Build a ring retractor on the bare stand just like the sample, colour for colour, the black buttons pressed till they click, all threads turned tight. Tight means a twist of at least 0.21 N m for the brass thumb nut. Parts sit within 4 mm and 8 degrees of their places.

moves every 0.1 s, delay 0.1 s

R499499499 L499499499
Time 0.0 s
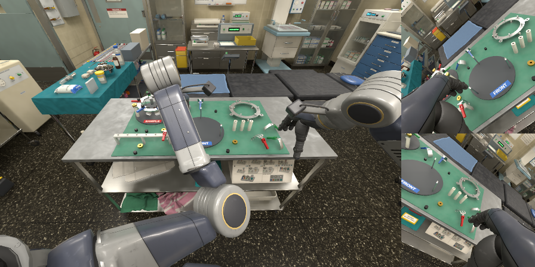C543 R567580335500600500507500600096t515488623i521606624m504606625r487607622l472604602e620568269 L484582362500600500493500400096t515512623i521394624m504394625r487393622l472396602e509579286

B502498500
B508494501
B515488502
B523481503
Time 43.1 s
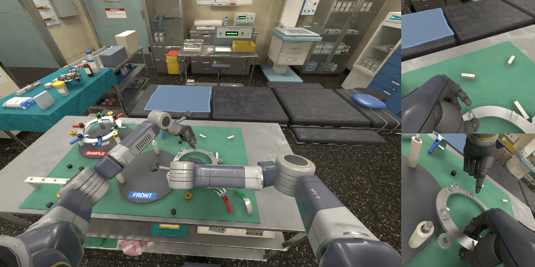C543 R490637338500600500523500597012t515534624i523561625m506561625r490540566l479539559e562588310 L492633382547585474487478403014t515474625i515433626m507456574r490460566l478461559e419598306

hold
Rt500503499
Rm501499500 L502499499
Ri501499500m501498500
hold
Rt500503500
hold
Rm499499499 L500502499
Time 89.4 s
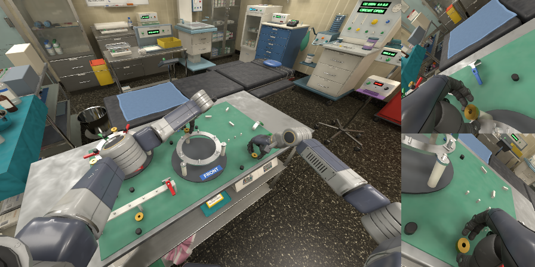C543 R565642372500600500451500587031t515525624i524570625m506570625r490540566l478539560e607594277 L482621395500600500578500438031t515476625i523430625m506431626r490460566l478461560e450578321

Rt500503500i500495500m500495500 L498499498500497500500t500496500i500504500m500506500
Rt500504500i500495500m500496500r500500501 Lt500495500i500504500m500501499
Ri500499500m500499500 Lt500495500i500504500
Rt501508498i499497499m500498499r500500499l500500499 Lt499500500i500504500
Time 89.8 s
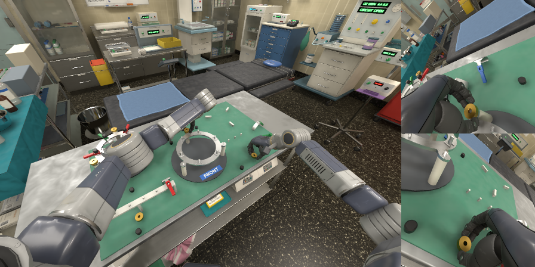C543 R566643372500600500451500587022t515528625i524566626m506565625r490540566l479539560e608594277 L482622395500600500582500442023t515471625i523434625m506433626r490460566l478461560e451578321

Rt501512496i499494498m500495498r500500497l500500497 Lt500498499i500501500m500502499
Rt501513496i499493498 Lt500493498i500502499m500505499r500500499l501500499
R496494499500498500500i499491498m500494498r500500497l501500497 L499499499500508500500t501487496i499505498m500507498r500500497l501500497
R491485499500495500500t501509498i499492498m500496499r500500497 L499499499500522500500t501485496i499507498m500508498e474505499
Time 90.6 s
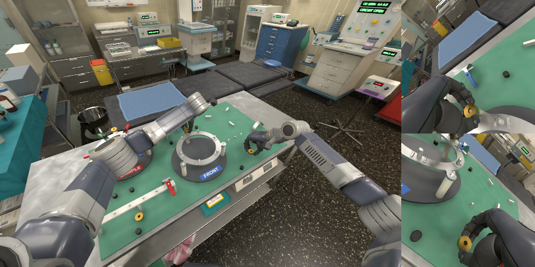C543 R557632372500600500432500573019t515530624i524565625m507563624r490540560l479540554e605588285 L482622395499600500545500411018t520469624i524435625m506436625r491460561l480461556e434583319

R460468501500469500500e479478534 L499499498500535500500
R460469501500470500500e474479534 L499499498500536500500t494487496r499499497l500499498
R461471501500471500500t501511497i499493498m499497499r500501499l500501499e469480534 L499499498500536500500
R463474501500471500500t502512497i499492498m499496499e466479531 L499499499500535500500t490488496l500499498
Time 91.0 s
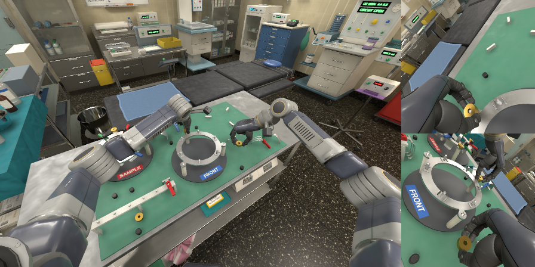C543 R539619373500600500407500536019t515530624i524566626m507563624r490541558l479540552e595579299 L482622395500600500494500400017t522468624i524436625m505435625r490460558l479460553e423586315

R468480500500476501500t501511497i499493498m500497499r499501499l500501499 L499500499500536500500
R477489500500483501500t502512497i499492498m500496499r499501499l500501499 L498500499500536500500t488489496m501507498r500499499l500499499
R487496499501490500500 L495499500500535500500i500501499l500499499
R494498499t502508498i499494498m500498499r500502499 L495499500500535500500
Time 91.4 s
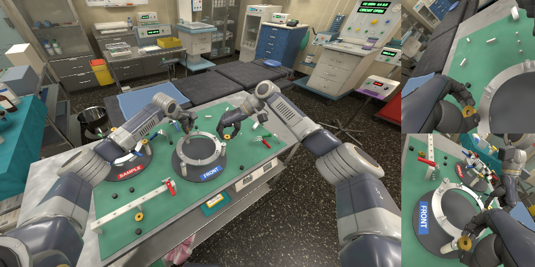C543 R527612374499600500400499504019t515531624i524566625m506563625r490542556l478541551e585574308 L483622394500600500444500417016t520468624i523439624m506435625r490459557l478459552e420586314

R499499499500499500500 L496500500500536501500t490489496r500498499
Rt501508498 L497500501500536501500
L496500502500527500500i499503500
L496500502500513500500
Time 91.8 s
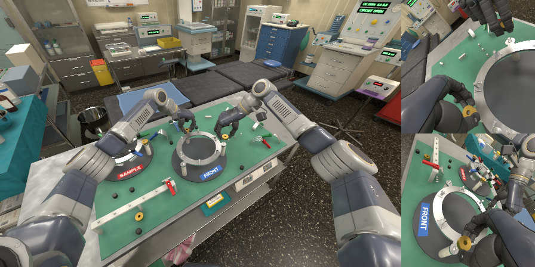C543 R527612374499600500400499502019t515530624i524566625m506563625r490543556l478542551e584574308 L483622394500600500411500455014t522466623i523439624m506435625r490457556l478458551e426583317

hold
hold
R499500500
L499500499500500500500
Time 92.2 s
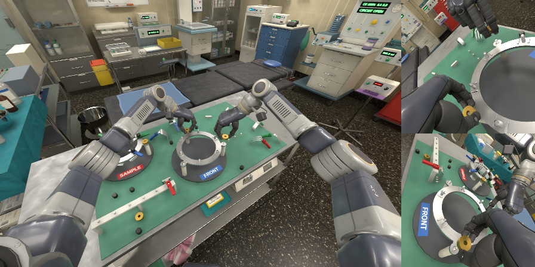C543 R527612374499600500400499502019t515530624i524566625m506563625r490543556l478542551e584574308 L483622394501600500408500461013t522465623i523440624m506436625r490457556l478458551e427582318

hold
hold
hold
Lt492493498
L497499502t495497499i500501500m500503499
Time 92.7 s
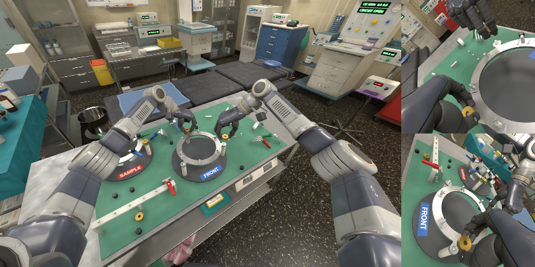C543 R527612374499600500400499502019t515530624i524566625m506563625r490543556l478542551e584574308 L483622394501600500408501461012t521465623i523441624m506436625r490457556l478458551e426583317

L496499504500500501500t500501500i500499500m500499500
L496499503t499502500i500498500m500498500
L496499502t497503500i500497500m500497500
Lt496504500i500496500m500496500
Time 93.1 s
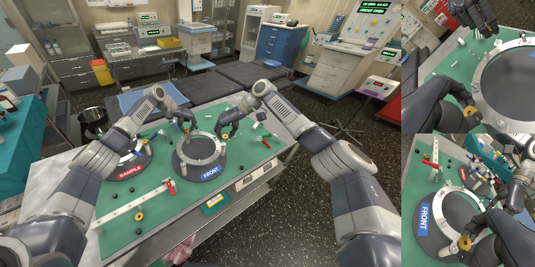C543 R527612374499600500400499502019t515530624i524566625m506563625r490543556l478542551e584574308 L482621395501600500408501462017t526468623i523438624m506434625r490457556l478458551e427582317

Lt492507500i500494500m500496500r500501502l500501501
L498500499500500501500t489507501i500493501r500502506l500501503
Lt492506501i501493501r500501505
Lt497503501i501497501r500501503l501501505
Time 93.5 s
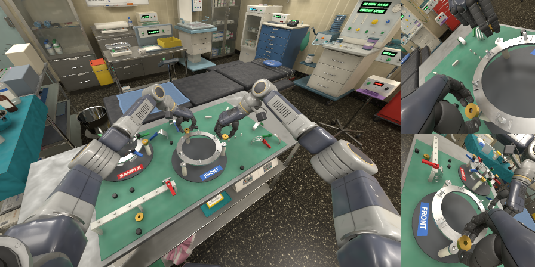C543 R527612374500600500400500502019t515530624i524566625m506563625r490543556l478542551e584574308 L482621395500600500408500462031t515476624i523430625m506430625r490459560l478459554e427582317

Lr500500502
Li500501500r500500502l500500503
Lr500500502l500500502
Lr500500502l500501502
L500500498500499500500r500500502l500500501
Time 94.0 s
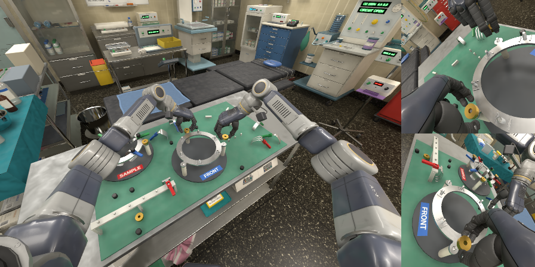C543 R527612374499600500400499502019t515530624i524566625m506563625r490543556l478542551e584574308 L482621395500600500408500462033t515477625i524429625m506430625r490459564l478461559e427582317

L500500498500486501500r500500502l501500501
L500499498500469500500
L501499498500459500500r500501501e488518488
L501499498500455500500e502523490
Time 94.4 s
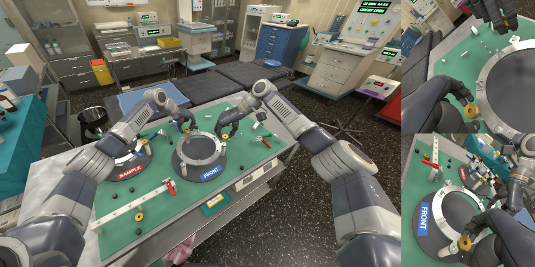C543 R527612374500600500400500502019t515530624i524566625m506563625r490543556l478542551e585574308 L482622394499600499435499424033t515477625i524429625m506430625r490460566l479461559e422587314

L501499499501454499500t500494500i500505500m500505500
L501499499501454500500
L501499499500465500500t500494500i500505500m500505500
L501499499500483500500t500495500i500506500m501500500
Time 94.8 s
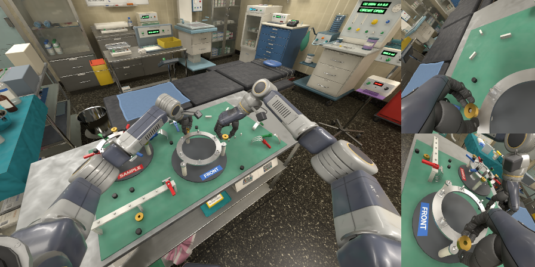C543 R527612374499600500400499502019t515530624i524566625m506563625r490543556l478542551e584574308 L482621394500600500484500401023t515472625i524434626m506433626r490460566l479461559e426592313

Lt500498500i500501500
Lt501488496i499505498m500507497r500500499l500500499
Lt503477491i498510496m499514494r500500497l500500497
Lt503477491i498512496
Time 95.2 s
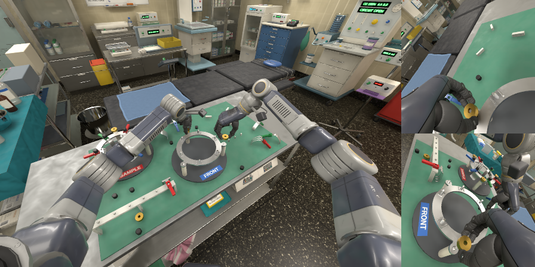C543 R527612374500600500400500502019t515530624i524566625m506563625r490543556l478542551e584574308 L482622394500600500487500401019t515469624i524436625m506434625r490460565l479461558e427592313

Lt503478492m499513495r500500497l501500497
Lt503475491i498512496m499515495r500500497
L499499499500505500500t504472489i498514496m499516494r500500497l500500498
L499500499500514500500t504469486i497515495m500517493r500500497l500500498
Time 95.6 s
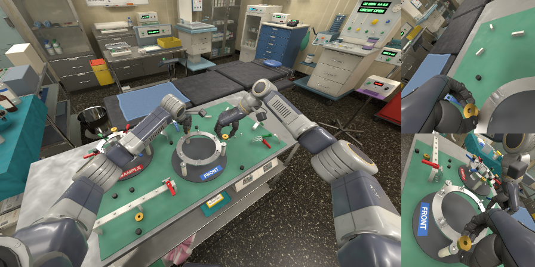C543 R527612374499600500400499502019t515530624i524566625m506563625r490543556l478542551e584574308 L482622394500600500484500401018t515469624i524437625m505435625r490460561l479460555e426592313

L499501499500521500500r500500497l500500498
L500502498500523500500l500499498
L500502498500523500500i498516494r500499498l500499498
L500503498500523500500t499470487
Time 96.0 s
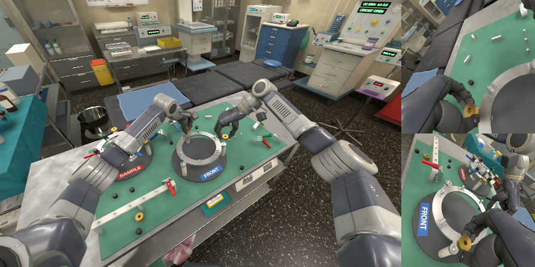C543 R527612374500600500400500502019t515530624i524566625m506563625r490543556l478542551e585574308 L482622395500600500454500411017t521468624i523436625m506436625r491460558l479460552e424592312

L500503498500523500500
L501503498499523500500t494471487m500513494r499499499l500499499
L501503497499524500500t491471487i499518494m500512495
L501503497499524500500
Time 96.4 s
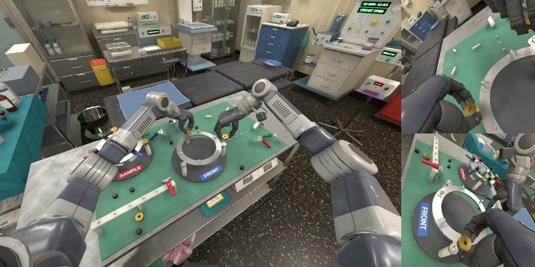C543 R527612374500600500400500502019t515530624i524566625m506563625r490543556l478542551e584574308 L482622395500600501427501432015t525467623i523436625m506438624r490459557l478459551e425590313

L501502497499524501500t488471487r500498499
L501502497500524501500e512485510
L500502498500519500500t486472487i497514494
L500502498500510500500
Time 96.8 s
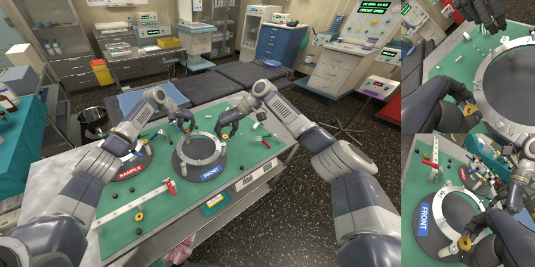C543 R527612374499600500400499502019t515530624i524566625m506563625r490543556l478542551e584574308 L482622395500600501409500458012t526466623i525438625m505438624r490457556l478458551e428585317

Lt484473487i497513495m501513494
hold
L499502498499501500500t482473487
hold
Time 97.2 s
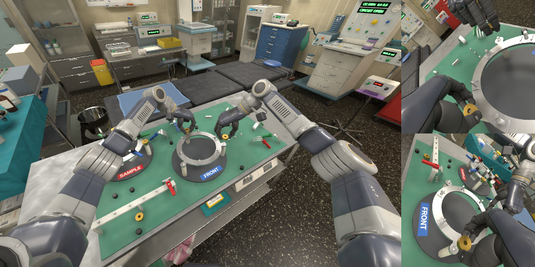C543 R527612374499600500400499502019t515530624i524566625m506563625r490543556l478542551e584574308 L482622395500600501408501460013t525465623i524438625m505437624r490457556l478458551e428585317

hold
R500507501499500499500 L500500498t492486495i499507498m501507497
R500514502498500499500 L500498498t501500500i500500501m500501500
R499515501 L500498498t500502500i500499500m500499500
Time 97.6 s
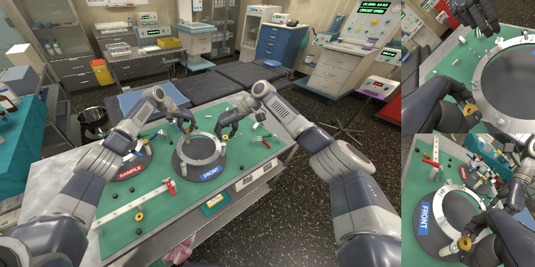C543 R527616374500600498400500502019t515530624i524566625m506563625r490543556l478542551e583575308 L482622395500600500408500460014t527466623i525437625m505437625r490457556l478458551e429585317

R499512499 L500498498t499503500i500498499m500497500
R500510497 Lt498503500i500497499m500496500
R500508498 Lt495509501i500492500m500492500r500501502l500501501
R500504499 Lt491513501i499491500m501490500r500503503l501503503
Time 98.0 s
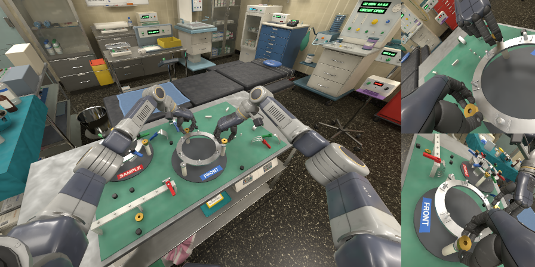C543 R527621374500600498400500502019t515530624i524566625m506563625r490543556l478542551e582577308 L482622395500600500408500461024t525471623i525432625m504432625r490458556l478459551e429585317

R500501499 Lt491510501i499494500m501494500r500502506l500502505
Lm501498500r500501504
L500498498t497501500l500500502
L499489498t498500500m501500500r500500502l501500502
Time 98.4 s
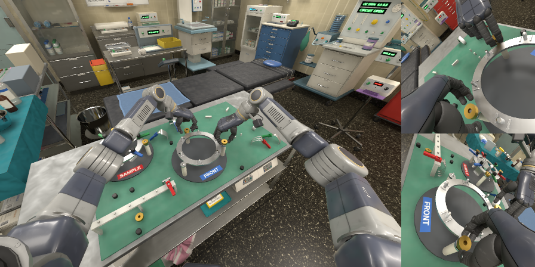C543 R527621375500600498400500502019t515530624i524566625m506563624r490543556l478542551e582577308 L482622394500600500408500461040t517481624i524426625m506426625r490460561l478461556e429585317

Rt501511497i499492498 L495478496
Rt501512497 L483470490500498500500r500500502
Rt501513496m500497499 L469469482500496500500r500500502l500500502
Ri498491497 L457475476500494500500r500500502e463504484
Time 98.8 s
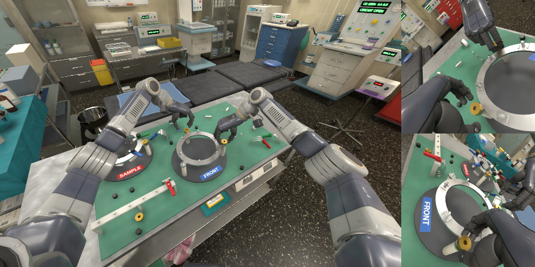C543 R527621375500600498400500502019t515531624i524566625m506563624r490543556l478542551e582577308 L475610391500600500409500458040t515481624i524426625m506426625r490460564l479461558e421583315

L451482472500493500500r500500502l500500502e461508479
Rt501512497 L449487471499493500500e464509476
L449490471499494500500
L451492472499494500500
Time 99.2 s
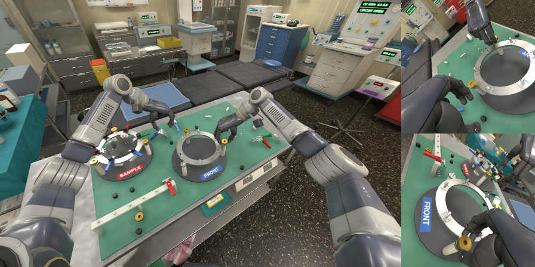C543 R527621375500600498400500502019t515531624i524566625m506563624r490543556l478542551e582577308 L453604379500600501414500449040t515481624i524426625m506426625r490460566l478461560e405587304

L455495474499494500500
L466499480500495500500
L478503487500497500500
L489503494
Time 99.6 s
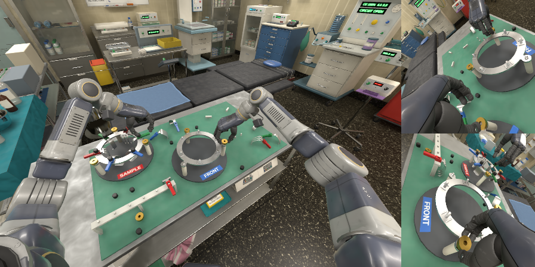C543 R527621375500600498400500502019t515530624i524565625m506563624r490543556l478542551e582577308 L438603371500600501418501443040t515481624i524426625m506426625r490460566l478461560e398592295

L497501498
hold
L501499499
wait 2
Rt501506498i499496499m500499500
Rt500501500i500500501m500499500
Rt500499500i500501500m500502500
Rt500497500i500503500m500503500
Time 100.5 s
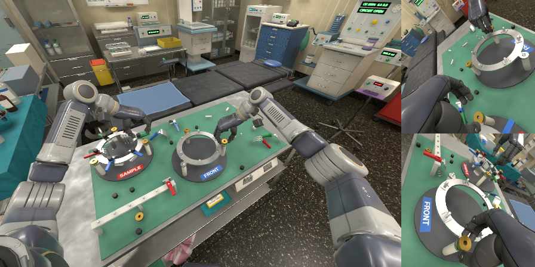C543 R527621375500600498400500502021t515529624i524567626m506563625r490543556l478542551e582577308 L437604370500600500418500443040t515481624i524426625m506426625r490460566l478461560e397592294

Rt500496500i500504500m500504500
Rt500491500i500508500m500508500r500499502l500499501
Ri500505500m500508500r500496504l501497503
Rm500506501r500499505l501498505
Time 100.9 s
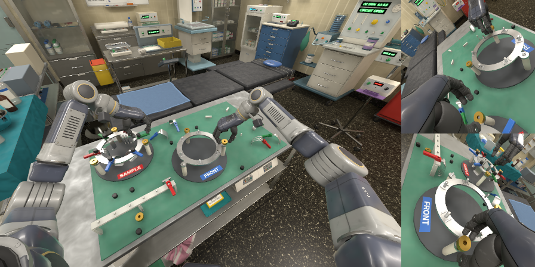C543 R527621375500600498400500502037t515521624i524574625m506572624r490542558l478540552e582577308 L437604370500600500418500443040t515481624i524426625m506426625r490460566l478461560e397592294

Rr500499503
Rr500501504l500500502
Rr500501503l500500502
Rr500500503
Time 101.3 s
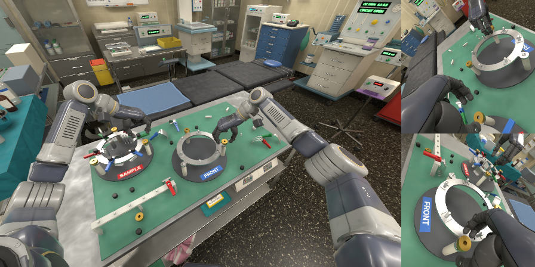C543 R527621375500600498400500502040t515519624i524574625m506574625r490541563l478539556e582577308 L437604370500600500418500443040t515481624i524426625m506426625r490460566l478461560e397592294

Rl500500502
hold
Rr500499501l501500502
Rr500499501
R497498498r500499501
R492498497502500501500r500500501
R489498493
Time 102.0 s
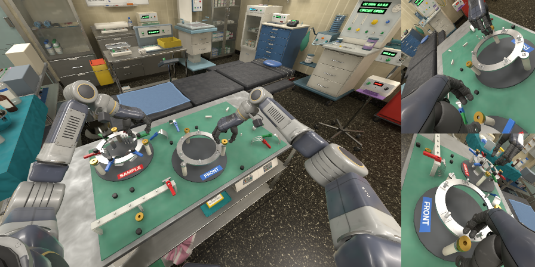C543 R526620374500600499400500502040t515519624i524574625m506574625r490540566l479539559e582578308 L437604370500600500418500443040t515481624i524426625m506426625r490460566l478461560e397592294

R489499488
R488499487
R485499490t503505500e498500501
R483499496t503509500e493497504
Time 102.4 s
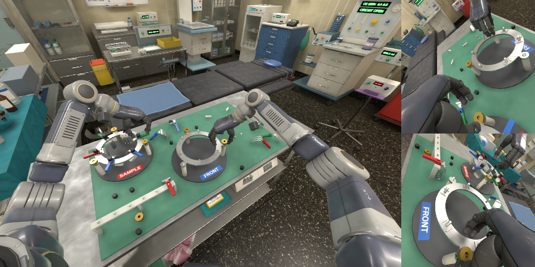C543 R521620371500600500400500502047t514512625i524574625m506574625r490540566l479539560e583579307 L436603370500600500418500443040t515481624i524426625m506426625r490460566l478461560e397592294

R482499503t501511499
R486499510t497512499
R493499516t494510499
R503500516t492504499
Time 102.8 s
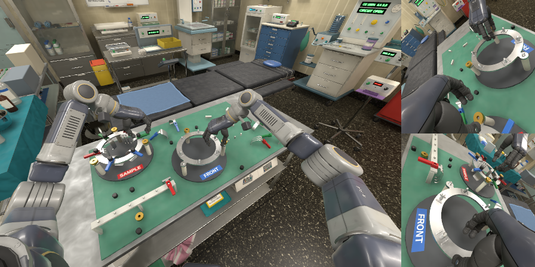C543 R515620373500600500400500502036t520523624i524574625m506574625r490540566l479539560e578577311 L437604370500600500418500443040t515481624i524426625m506426625r490460566l478461560e398592295

R510500512t496499500
R514499505t499495500
R516499499t501495501
R515500493t502493501
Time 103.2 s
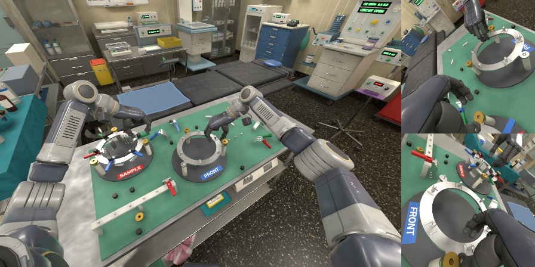C543 R519620378499600500400499502033t513526623i524574625m506574625r490540566l479539560e577576310 L437604370500600500418500443040t515481624i524426625m506426625r490460566l478461560e397592294

R512500487t503492501
R507500483t505493501
R499500481t508495501
R492500484t509500501e506501497
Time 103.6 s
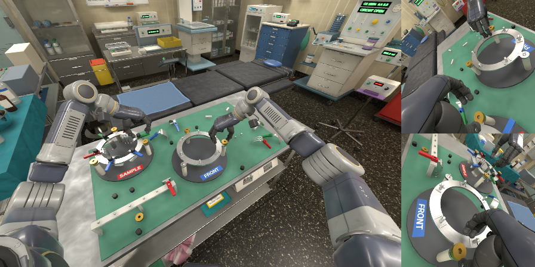C543 R523620373500600500400500502045t510515624i524574625m506574625r490540566l479539560e583579307 L436604370500600500418500443040t515481624i524426625m506426625r490460566l478461560e397592294

R486500489t508504500
R483499496t505507500
R483500503500500500500t502509499
R487499510t498510499
